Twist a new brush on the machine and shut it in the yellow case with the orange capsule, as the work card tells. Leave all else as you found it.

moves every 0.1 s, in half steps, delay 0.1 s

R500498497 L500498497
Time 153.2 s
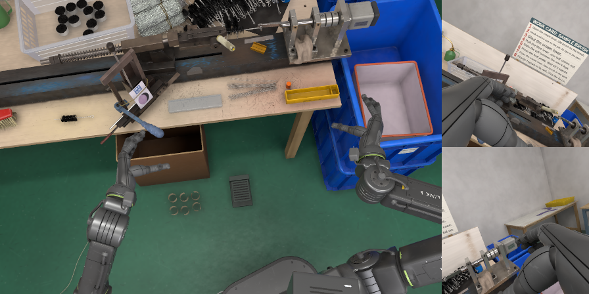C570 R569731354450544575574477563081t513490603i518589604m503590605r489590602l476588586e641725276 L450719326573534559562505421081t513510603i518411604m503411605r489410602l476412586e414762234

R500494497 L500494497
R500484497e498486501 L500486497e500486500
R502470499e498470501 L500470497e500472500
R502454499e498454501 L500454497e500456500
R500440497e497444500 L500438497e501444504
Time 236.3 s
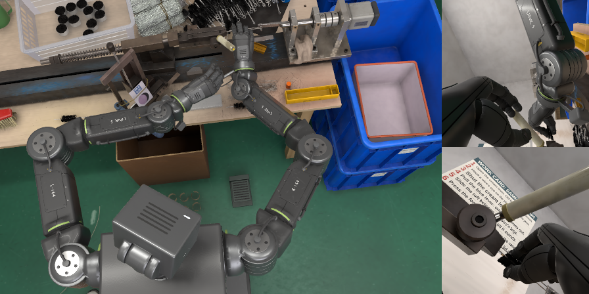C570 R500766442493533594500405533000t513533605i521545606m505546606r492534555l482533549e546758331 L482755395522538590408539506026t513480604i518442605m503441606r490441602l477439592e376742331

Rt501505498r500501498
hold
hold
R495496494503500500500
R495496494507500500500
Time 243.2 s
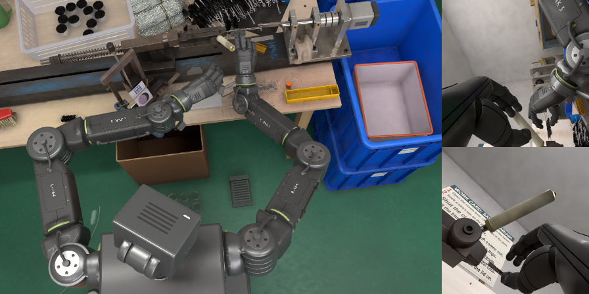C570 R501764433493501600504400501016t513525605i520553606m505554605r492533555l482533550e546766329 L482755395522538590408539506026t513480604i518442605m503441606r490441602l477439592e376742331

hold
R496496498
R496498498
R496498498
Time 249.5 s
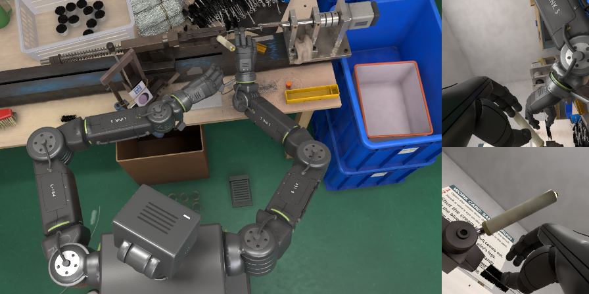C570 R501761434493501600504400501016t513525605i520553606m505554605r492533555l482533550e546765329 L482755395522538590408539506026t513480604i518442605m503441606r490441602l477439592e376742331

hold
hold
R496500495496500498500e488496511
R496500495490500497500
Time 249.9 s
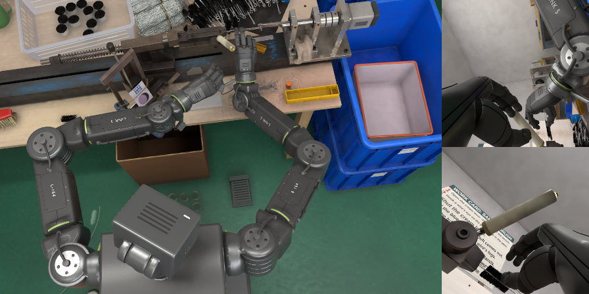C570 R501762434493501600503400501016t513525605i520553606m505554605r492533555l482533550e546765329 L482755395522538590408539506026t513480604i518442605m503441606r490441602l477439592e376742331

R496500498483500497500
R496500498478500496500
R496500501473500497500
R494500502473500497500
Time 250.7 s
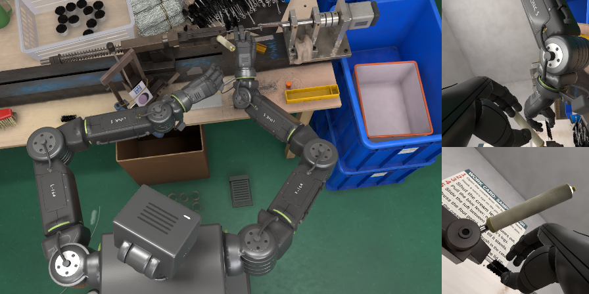C570 R501763436493524597501403524016t513525605i520553606m505554605r492533555l482533550e550760328 L482755395522538590408539506026t513480604i518442605m503441606r490441602l477439592e376742331

R496498501
hold
hold
hold
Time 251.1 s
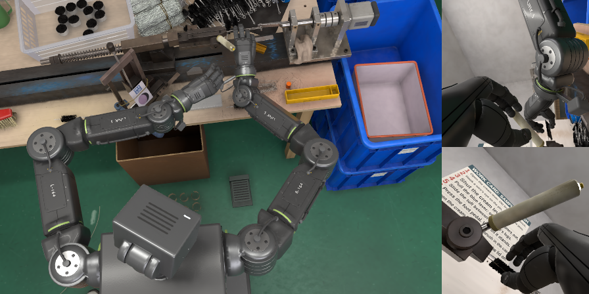C570 R501763437494527596500404527016t513525605i520553606m505554605r492533555l482533550e550760328 L482755395522538590408539506026t513480604i518442605m503441606r490441602l477439592e376742331

Rt500507500i500493500m500495500
R495498496
Rt500507500i500493500m500495500
Rt500506500i500493499m500494500
Rt500506500m500495500
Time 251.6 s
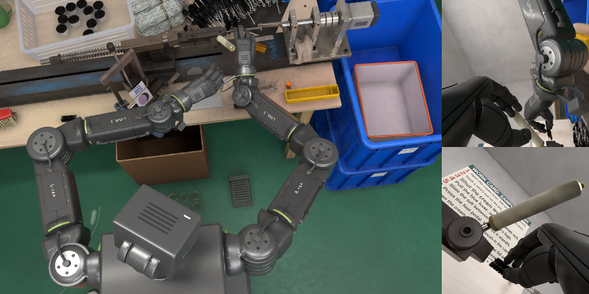C570 R501763437494527596500404527002t513532605i520545606m505548606r492533555l482533550e550760328 L482755395522538590408539506026t513480604i518442605m503441606r490441602l477439592e376742331

Rt500501499i500497499m500494499
Rt500506498i499497499m500499499
Rr499501499l500500499
Rr500500498
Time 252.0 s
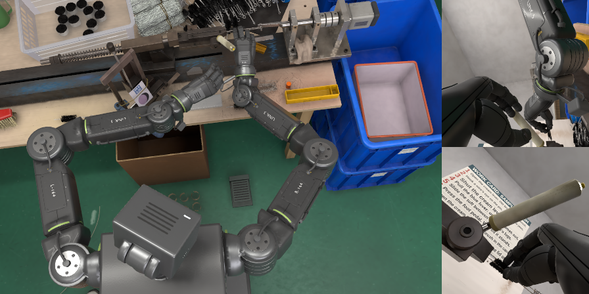C570 R501763437494527596500404527000t512532605i521544606m506545605r492534555l482533550e550760328 L482755395522538590408539506026t513480604i518442605m503441606r490441602l477439592e376742331

Rl500500498
hold
hold
Rt501505498r499501499
hold
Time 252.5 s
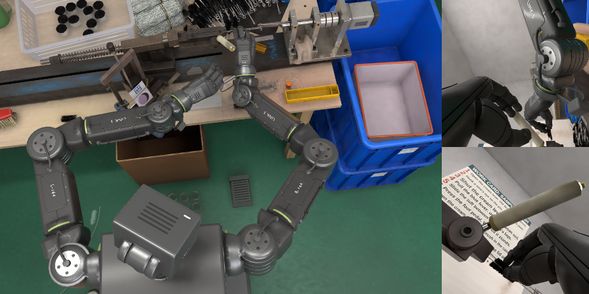C570 R501763437494527596500404527000t512532605i521545606m506546605r492533553l482533548e550760328 L482755395522538590408539506026t513480604i518442605m503441606r490441602l477439592e376742331

hold
hold
R496498495504500499500
R498500494508500501500
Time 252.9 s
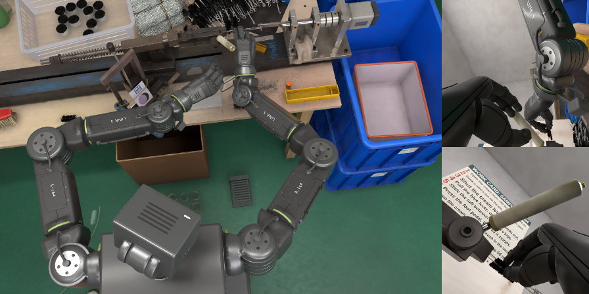C570 R501763437494527596500404527000t513532605i521545606m506546605r491534553l482533548e550760328 L482755395522538590408539506026t513480604i518442605m503441606r490441602l477439592e376742331

R497502492511500502500
R499502491516500501500
R499502491518500502500
R497504492518500502500
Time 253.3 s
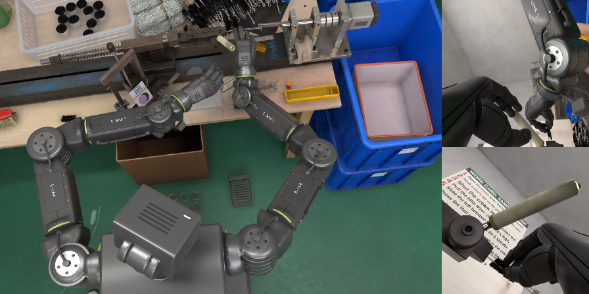C570 R501763437493521598501402521000t513532605i521545606m506546605r491534553l482533548e549762329 L482755395522538590408539506026t513480604i518442605m503441606r490441602l477439592e376742331

R496504491520500503500
R496504491520500503500
R497504490520500503500
R497502490518500502500
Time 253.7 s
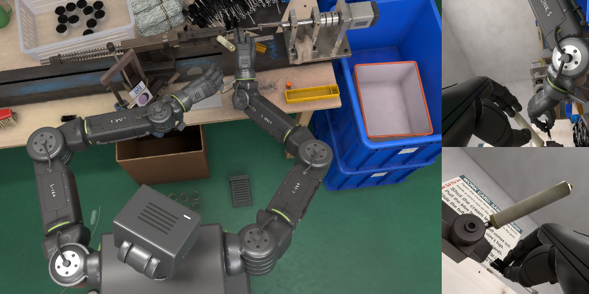C570 R501764436493510599502401510000t513533605i521545606m506546605r491534553l482533548e546764329 L482755395522538590408539506026t513480604i518442605m503441606r490441602l477439592e376742331

R496502491516500501500
R496502491513500501500
hold
hold
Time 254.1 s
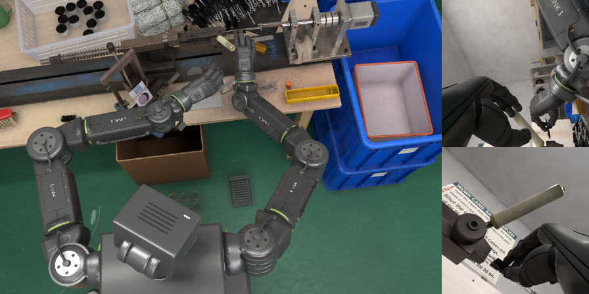C570 R501764435493502600503400502000t513533605i521545606m506546605r491534553l482533548e545766330 L482755395522538590408539506026t513480604i518442605m503441606r490441602l477439592e376742331

hold
Ri499496499
hold
hold
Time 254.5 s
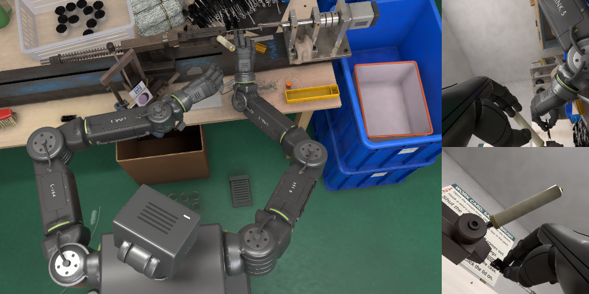C570 R501764435493501600503400501000t513533605i521545606m506546605r491534553l482533548e544766330 L482755395522538590408539506026t513480604i518442605m503441606r490441602l477439592e376742331

Rt500502500i499498499
Rt500501500i500501500m500499500
Rt500499500m500501500
Rt500499499i500502500m500502500
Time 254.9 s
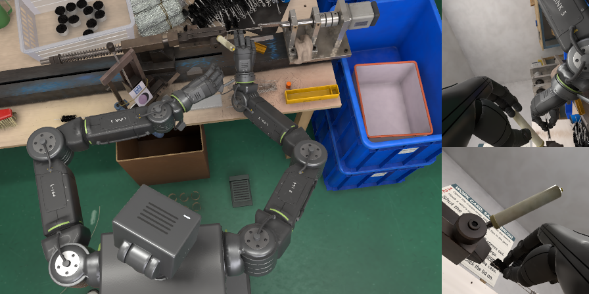C570 R501764435493501600503400501002t513532605i521545606m506546605r491534553l482533548e544766330 L482755395522538590408539506026t513480604i518442605m503441606r490441602l477439592e376742331

Rt500498500i500502500m500503500
Rt500498500i500502500
Rt500499500i500503500m500501500r500500501l500500501
Rt500501500m500499500
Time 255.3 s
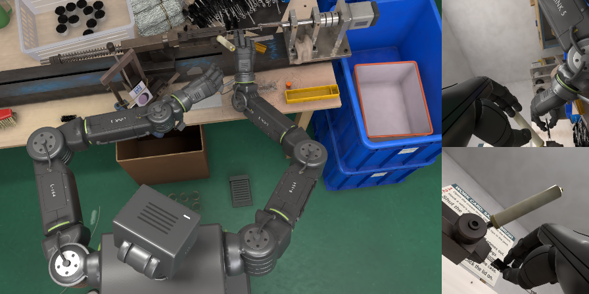C570 R501764435493501600503400501006t512530605i521547606m506549605r491534553l482533548e544766330 L482755395522538590408539506026t513480604i518442605m503441606r490441602l477439592e376742331

Ri500501499m500499500r500500502
R500498493l501500501
R501498492i500499500l501500501
R502498489r500500501
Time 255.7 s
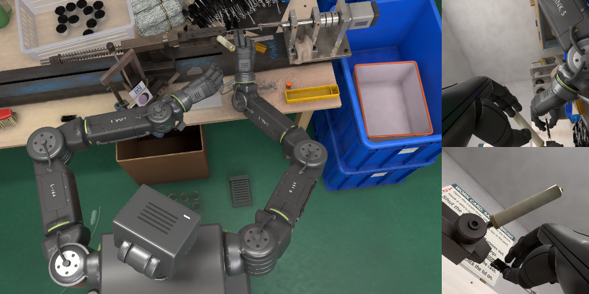C570 R501764435493501600503400501005t513531605i520549605m506548605r491534554l482533549e545766329 L482755395522538590408539506026t513480604i518442605m503441606r490441602l477439592e376742331

R502498489l500500501
R502498489
hold
R500500493
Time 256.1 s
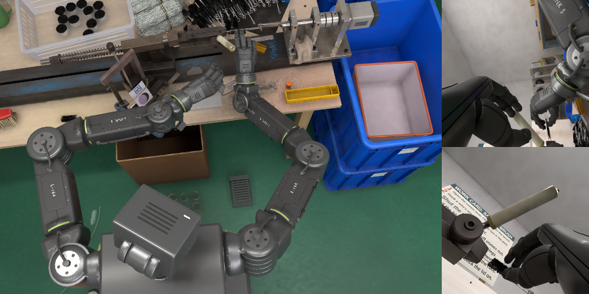C570 R502764434493501600503400501005t513531605i520548606m506548605r491534555l482533550e546766329 L482755395522538590408539506026t513480604i518442605m503441606r490441602l477439592e376742331

hold
hold
hold
hold
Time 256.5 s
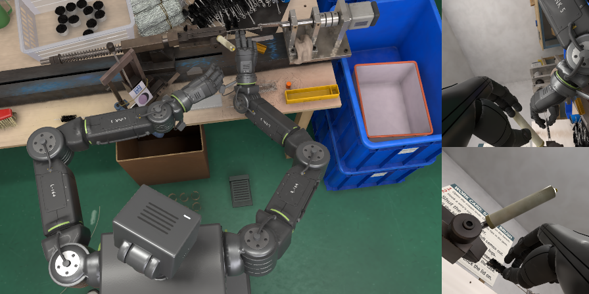C570 R502764434493501600503400501005t513531605i520548606m506548605r491534555l482533550e546766329 L482755395522538590408539506026t513480604i518442605m503441606r490441602l477439592e376742331

hold
hold
hold
hold
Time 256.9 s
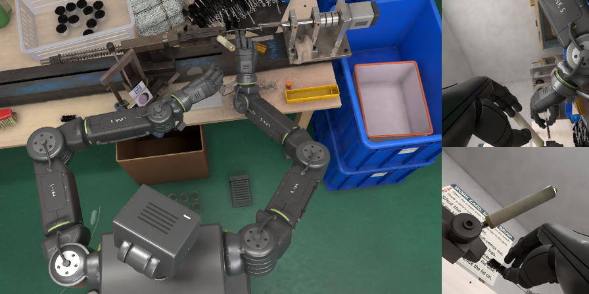C570 R502764434493501600503400501005t513531605i520548606m506548605r491534555l482533550e546766329 L482755395522538590408539506026t513480604i518442605m503441606r490441602l477439592e376742331

hold
hold
hold
hold
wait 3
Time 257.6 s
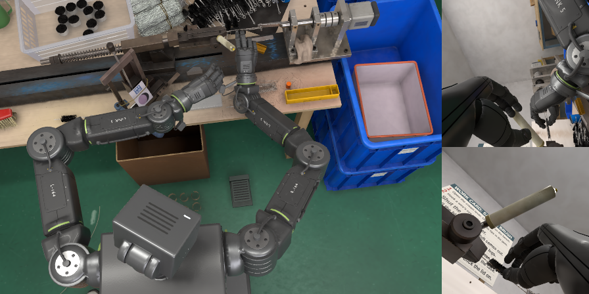C570 R502764434493501600503400501005t513531605i520548606m506548605r491534555l482533550e546766329 L482755395522538590408539506026t513480604i518442605m503441606r490441602l477439592e376742331

hold
hold
hold
hold
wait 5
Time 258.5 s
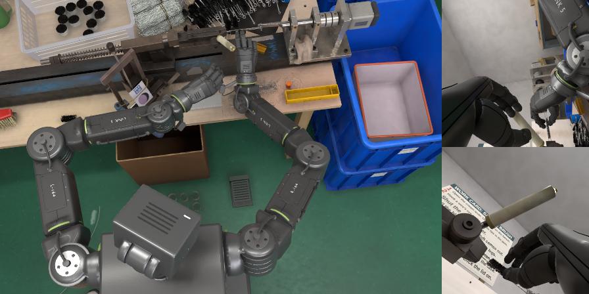C570 R502764434493501600503400501005t513531605i520548606m506548605r491534555l482533550e546766329 L482755395522538590408539506026t513480604i518442605m503441606r490441602l477439592e376742331

hold
hold
hold
hold
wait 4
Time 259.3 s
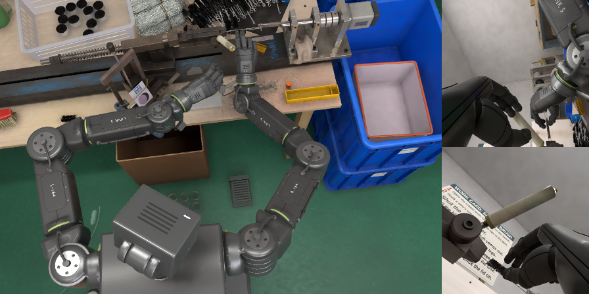C570 R502764434493501600503400501005t513531605i520548606m506548605r491534555l482533550e546766329 L482755395522538590408539506026t513480604i518442605m503441606r490441602l477439592e376742331

hold
hold
hold
hold
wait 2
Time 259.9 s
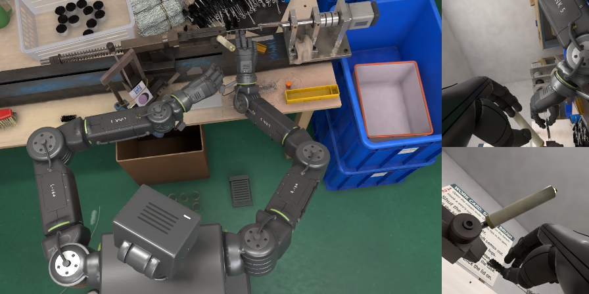C570 R502764434493501600503400501005t513531605i520548606m506548605r491534555l482533550e546766329 L482755395522538590408539506026t513480604i518442605m503441606r490441602l477439592e376742331

hold
Rt500503500i500496500m500498500
Rt500506500i500494500m500495500
R496500495m500495500
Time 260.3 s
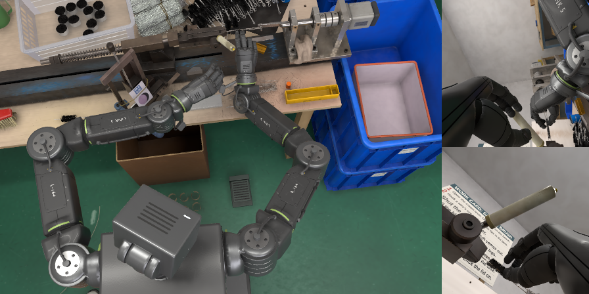C570 R502764434493501600503400501000t513533605i521545606m506546605r491534555l482533550e546766329 L482755395522538590408539506026t513480604i518442605m503441606r490441602l477439592e376742331

Rt500505498i499495498m500498499
Rt500504499i499497499m500498499r500500499l500500499
hold
Rt501505499m499497500
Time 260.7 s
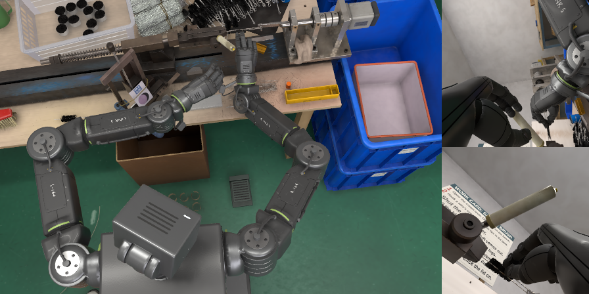C570 R502764434493501600503400501000t512535605i520541605m506544605r491534555l482533549e546766329 L482755395522538590408539506026t513480604i518442605m503441606r490441602l477439592e376742331

Rt501504499m499498500
Rt501503499
Rm500499499
hold
hold
hold
Rt501504499
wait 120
Rt501503499i500501500
Rt501499500i501505501m500502500r500500501
Rt501494500i501509501m500507500l501500501
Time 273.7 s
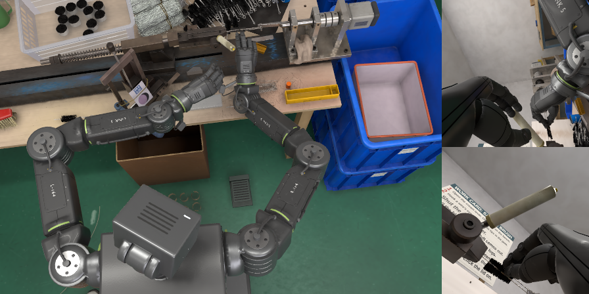C570 R502764434493501600503400501000t512535605i520541605m505544605r491534555l482533549e546766329 L482755395522538590408539506026t513480604i518442605m503441606r490441602l477439592e376742331

Rt501492499i500511500m500509500
Ri500508500
Ri500506499
hold
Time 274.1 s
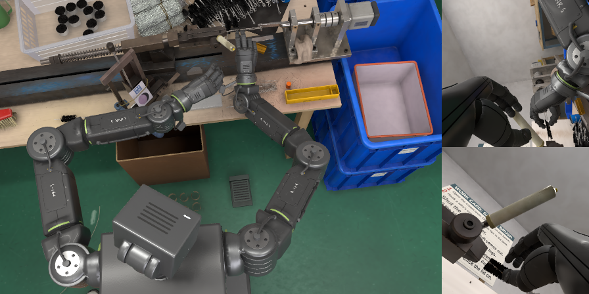C570 R502764434493501600503400501012t513527604i520551606m505552605r491534555l482533550e546766329 L482755395522538590408539506026t513480604i518442605m503441606r490441602l477439592e376742331

hold
hold
R496496495494500499500
R496494495489500498500
R496490495480500497500
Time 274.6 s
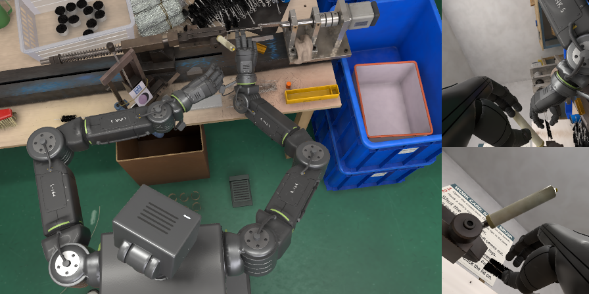C570 R502764434493502600503400503013t513527604i520553606m505553605r491534555l482533550e547766328 L482755395522538590408539506026t513480604i518442605m503441606r490441602l477439592e376742331

R498490497476500498500e508482501
R497490500476500498500
R495492504476500498500
R493494507479500498500
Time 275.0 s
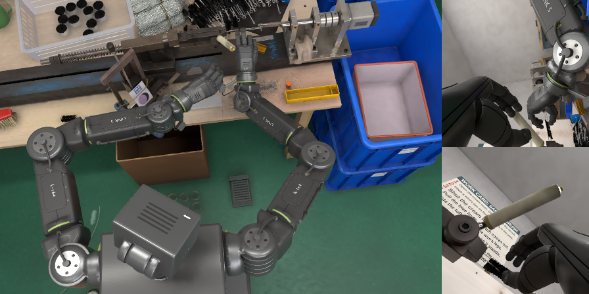C570 R502763435494515599502401515013t513527604i520553606m505553605r491534555l482533550e550762328 L482755395522538590408539506026t513480604i518442605m503441606r490441602l477439592e376742331

R493496507482498498500
R493496507486498498500
R495498504490500497500
hold
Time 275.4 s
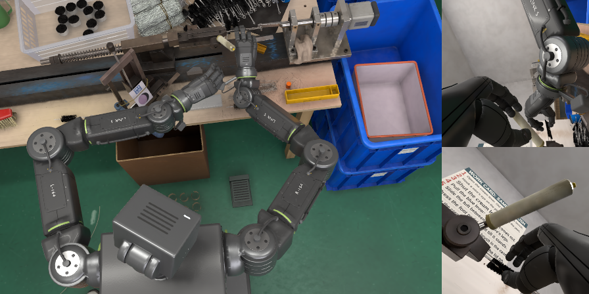C570 R502763436493525597501403525013t513527604i520553606m505553605r491534555l482533550e550760328 L482755395522538590408539506026t513480604i518442605m503441606r490441602l477439592e376742331

R496498498497500500500
hold
hold
hold
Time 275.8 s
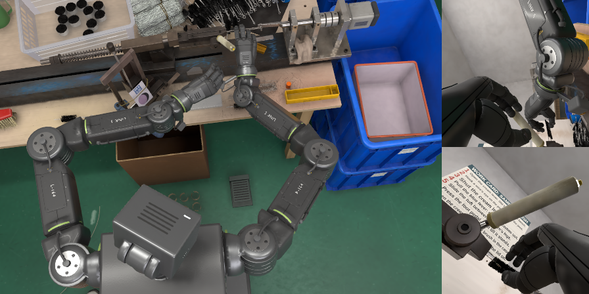C570 R502763437493527596500404527013t513527604i520553606m505553605r491534555l482533550e550760328 L482755395522538590408539506026t513480604i518442605m503441606r490441602l477439592e376742331

Rt499503501i500494500m500495500
Ri500493500
R496496495t500504500i500493499m500495500
Rt500506500i500493499m500494500
Rt500506500m500495500
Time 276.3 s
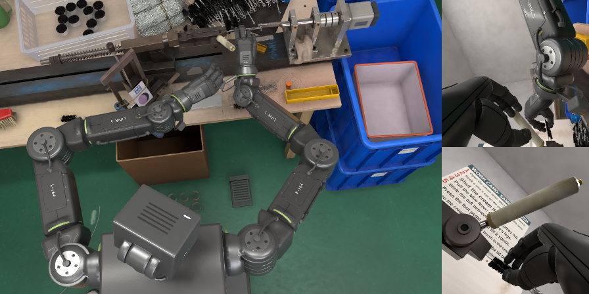C570 R502763437493527596500404527004t513530605i520546606m505547605r491534555l482533550e550760328 L482755395522538590408539506026t513480604i518442605m503441606r490441602l477439592e376742331

Rt500504500i499498500m500495500
Rt500504498i499498499m500499499r500500499l500500499
Rr500500498
Rl500500498
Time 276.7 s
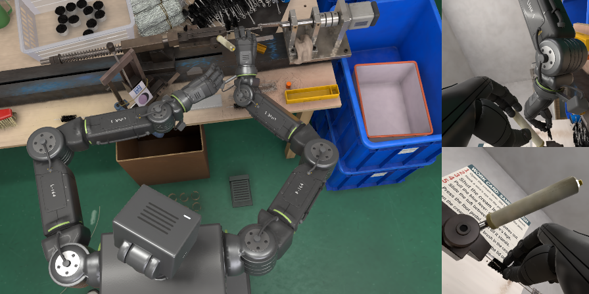C570 R502763437493527596500404527000t512531605i520544606m505545606r491534555l482533550e550760328 L482755395522538590408539506026t513480604i518442605m503441606r490441602l477439592e376742331

Rt501503499r500500498
hold
hold
hold
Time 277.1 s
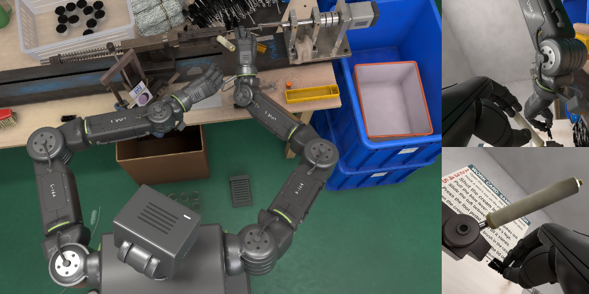C570 R502763437493527596500404527001t513531605i520544606m505545605r491534553l482533548e550760328 L482755395522538590408539506026t513480604i518442605m503441606r490441602l477439592e376742331

hold
hold
hold
R498498494506498501500
R497500492510496500500
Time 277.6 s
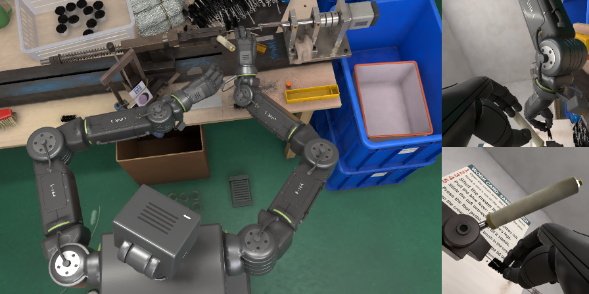C570 R502763437493526596500404526001t513531605i520544606m505545605r491534553l482533548e550760328 L482755395522538590408539506026t513480604i518442605m503441606r490441602l477439592e376742331

R499502491517494503500
R499504491522492504500
R499506491526488506500
R499506491526488506500
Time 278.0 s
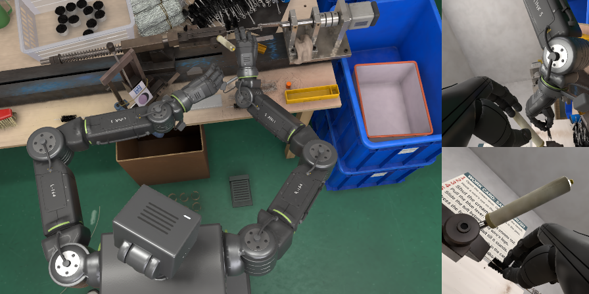C570 R502763437489516598501401516001t513531605i520544606m505545605r491534553l482533548e549762328 L482755395522538590408539506026t513480604i518442605m503441606r490441602l477439592e376742331

R499506491526488506500
R499506491526488506500
R499506491522490504500
R499504491518492502500
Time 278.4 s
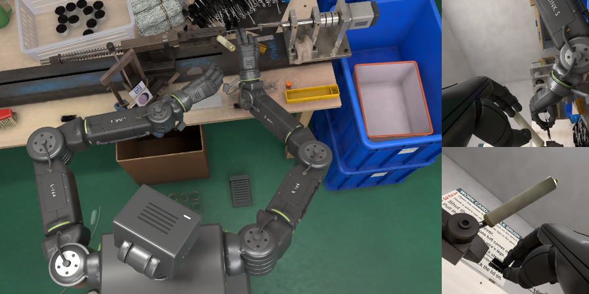C570 R502764436482502598504400502001t513531605i520544606m505545605r491534553l482533548e546765329 L482755395522538590408539506026t513480604i518442605m503441606r490441602l477439592e376742331

R497502492511494502500
hold
hold
hold
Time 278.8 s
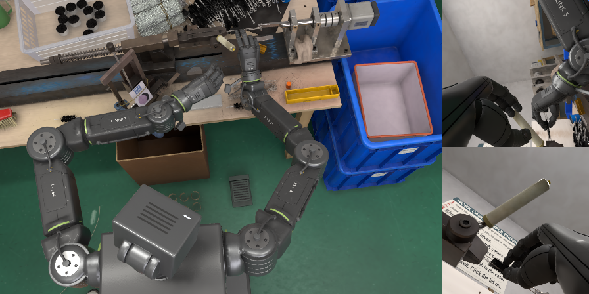C570 R502764436479497598505400497001t513531605i520544606m505545605r491534553l482533548e545766329 L482755395522538590408539506026t513480604i518442605m503441606r490441602l477439592e376742331

hold
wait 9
Rt500502500i500499500m500500499
Rt499500500i500499500m500499500
Rt500499500i500501500m500501500
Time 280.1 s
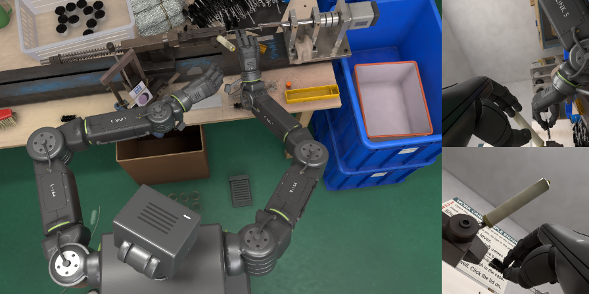C570 R502764436479497598505400497002t513531605i521544606m505545605r491534553l482533548e545766329 L482755395522538590408539506026t513480604i518442605m503441606r490441602l477439592e376742331

Rt500498500i500502500m500502501
Rm500502500
hold
Rt500501500i500502500m500501500r500500501l500500501
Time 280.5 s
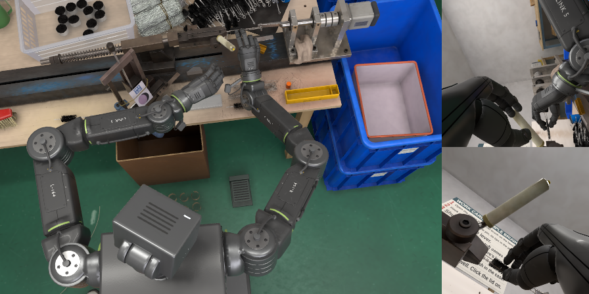C570 R502764436479497598505400497005t512529605i521546606m505547605r491534553l482533548e545766329 L482755395522538590408539506026t513480604i518442605m503441606r490441602l477439592e376742331

Rm500501500r500500502
hold
Ri499501500l500500501
Rr500500501
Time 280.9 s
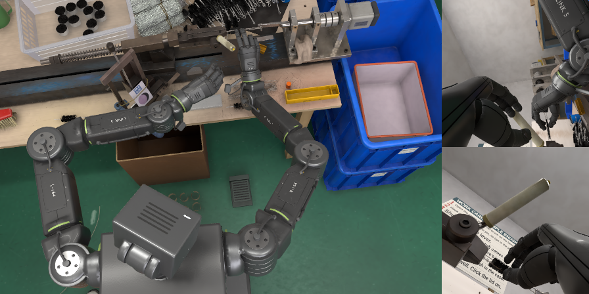C570 R502764436479497598505400497005t512530605i520548606m505548606r492534555l482533549e545766329 L482755395522538590408539506026t513480604i518442605m503441606r490441602l477439592e376742331

hold
Rl501500501
hold
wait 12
R496502495
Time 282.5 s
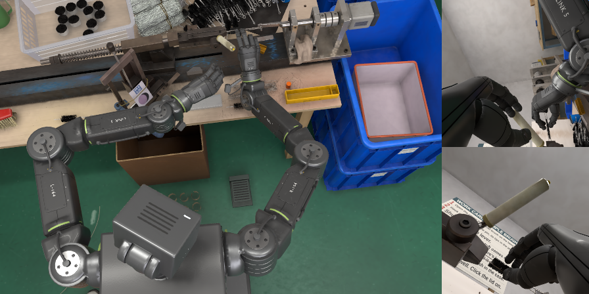C570 R502764436479497598505400497005t512530605i520548606m505548606r492534555l482533550e545766329 L482755395522538590408539506026t513480604i518442605m503441606r490441602l477439592e376742331

hold
hold
hold
hold
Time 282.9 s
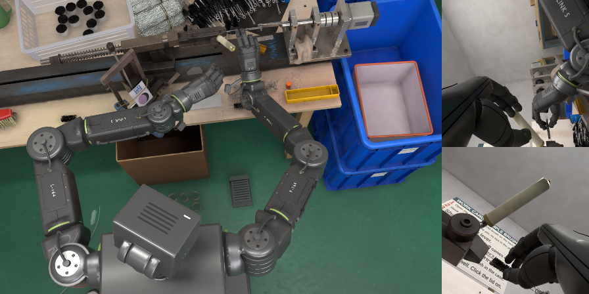C570 R502765436479497598505400497005t512530605i520548606m505548606r492534555l482533550e545766329 L482755395522538590408539506026t513480604i518442605m503441606r490441602l477439592e376742331

hold
R497498492
R497496492
hold
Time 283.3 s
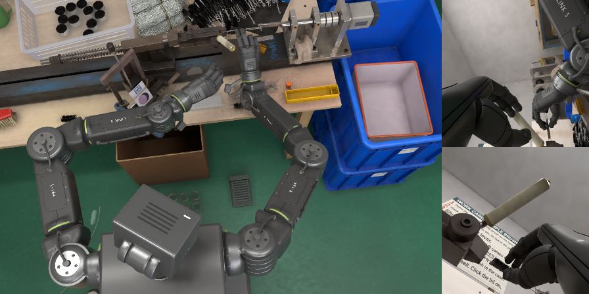C570 R502764436479497598505400498005t512530605i520548606m505548606r492534555l482533550e545766329 L482755395522538590408539506026t513480604i518442605m503441606r490441602l477439592e376742331

hold
hold
hold
hold
